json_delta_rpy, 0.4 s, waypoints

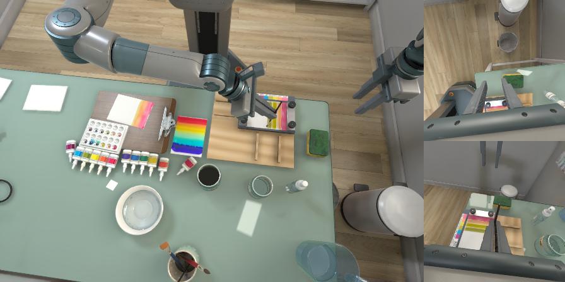R 544 290 143, 0 71 -71, 100 0 0, 5. L 496 544 178, 0 0 -100, 100 4 0, 40. Base. Camera 863 145 770, -31 -5 -95, -12 99 -1

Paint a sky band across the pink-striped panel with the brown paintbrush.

{"right": {"position": {"x": 0.0, "y": -1.0, "z": -10.0}, "grip": 0.00}, "left": {"position": {"x": 0.4, "y": -0.2, "z": 0.2}}, "base": {"forward": 0.0, "left": -0.1, "turn_left": 0.0}}
